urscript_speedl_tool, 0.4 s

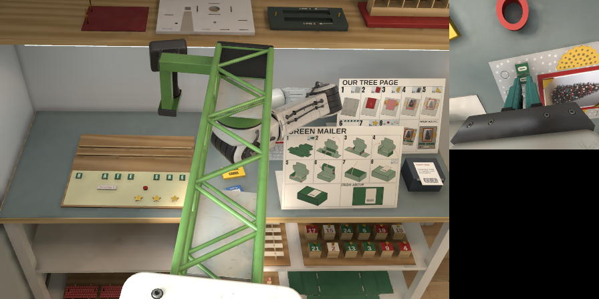R 212 1396 1488, 0 100 0, -7 0 100, 12. Base. Camera 2225, 2 69 72, 100 -3 0

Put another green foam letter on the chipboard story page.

speedl(in_tool([0.167, -0.156, -0.045, 0.00, 0.00, 0.00]), a=5)
rq_move(151)
set_base([0.000, 0.000, 0.000])
